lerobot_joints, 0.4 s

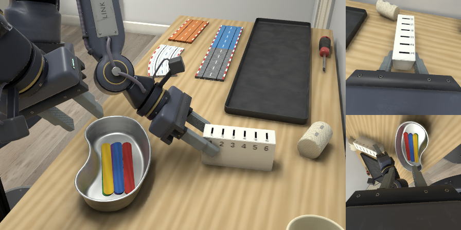R joints 26 11 7 112 21 52 31, 413 -236 171, 20 56 -80, -85 -30 -43, 40. L joints -41 68 -7 92 -109 46 -42, 583 -69 41, 82 10 -56, 12 -99 0, 44. Torso joints 466. Camera 687 -674 494, -24 80 -54, 96 29 0
{"right_j1.pos": 25.9, "right_j2.pos": 10.8, "right_j3.pos": 6.8, "right_j4.pos": 112.4, "right_j5.pos": 21.1, "right_j6.pos": 52.2, "right_j7.pos": 30.5, "right_grip.pos": 37, "left_j1.pos": -41.4, "left_j2.pos": 68.1, "left_j3.pos": -6.7, "left_j4.pos": 92.0, "left_j5.pos": -109.3, "left_j6.pos": 46.0, "left_j7.pos": -42.4, "left_grip.pos": 40, "t1.pos": 465.6}

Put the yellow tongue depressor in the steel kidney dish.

{"right_j1.pos": 25.9, "right_j2.pos": 10.8, "right_j3.pos": 6.8, "right_j4.pos": 112.4, "right_j5.pos": 21.1, "right_j6.pos": 52.2, "right_j7.pos": 30.5, "right_grip.pos": 37, "left_j1.pos": -41.3, "left_j2.pos": 68.0, "left_j3.pos": -6.7, "left_j4.pos": 92.1, "left_j5.pos": -109.8, "left_j6.pos": 45.9, "left_j7.pos": -41.8, "left_grip.pos": 61, "t1.pos": 465.6}
